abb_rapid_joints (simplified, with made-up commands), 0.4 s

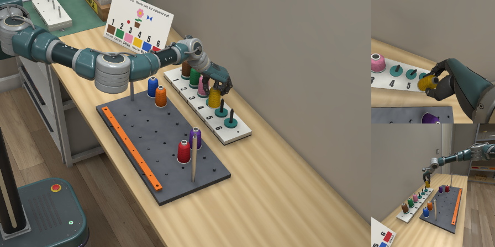R joints 87 58 -99 80 62 -52 51, 661 -361 973, -1 1 -100, 96 -29 -1, 34, tips 15 21 125, 24 70 126, 6 70 125, -10 43 56, -22 42 51. Torso joints 752. Base. Camera -128 -1621 2140, 35 66 -67, 89 -45 2
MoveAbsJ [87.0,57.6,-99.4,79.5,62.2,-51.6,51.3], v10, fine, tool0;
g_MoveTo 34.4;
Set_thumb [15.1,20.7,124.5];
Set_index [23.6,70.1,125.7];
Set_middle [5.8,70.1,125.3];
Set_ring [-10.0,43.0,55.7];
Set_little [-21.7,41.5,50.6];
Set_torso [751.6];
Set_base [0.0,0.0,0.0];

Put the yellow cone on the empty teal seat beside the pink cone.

MoveAbsJ [87.1,47.3,-98.4,73.1,67.1,-49.2,42.0], v300, fine, tool0;
g_MoveTo 19.6;
Set_thumb [16.0,33.2,122.4];
Set_index [22.8,63.6,124.5];
Set_middle [6.4,63.5,123.5];
Set_ring [-10.0,43.5,55.3];
Set_little [-21.1,40.7,51.1];
Set_base [0.1,0.0,0.0];
